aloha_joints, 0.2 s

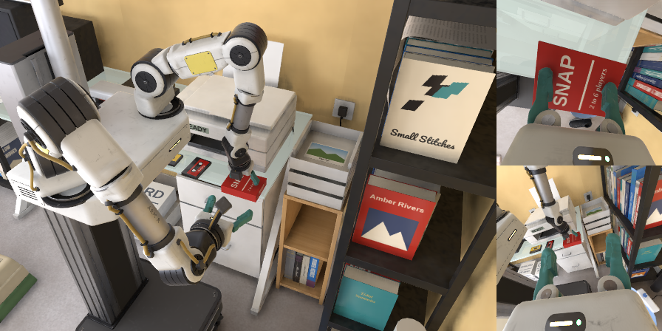R joints 34 41 19 117 -118 -77 -148, 403 -89 1070, -1 98 -20, 100 -1 -8, 72. L joints 5 59 -5 134 45 -22 39, 269 289 804, 0 34 -94, 100 0 0, 72. Torso joints 741. Camera 677 -626 1694, -30 70 -64, 92 40 1
[0.092, 1.038, -0.088, 2.336, 0.781, -0.385, 0.686, 1.00, 0.595, 0.710, 0.339, 2.043, -2.059, -1.343, -2.586, 1.00, 0.741]

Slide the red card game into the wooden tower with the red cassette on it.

[0.096, 1.052, -0.084, 2.328, 0.775, -0.391, 0.693, 1.00, 0.595, 0.718, 0.339, 2.043, -2.060, -1.338, -2.592, 1.00, 0.761]
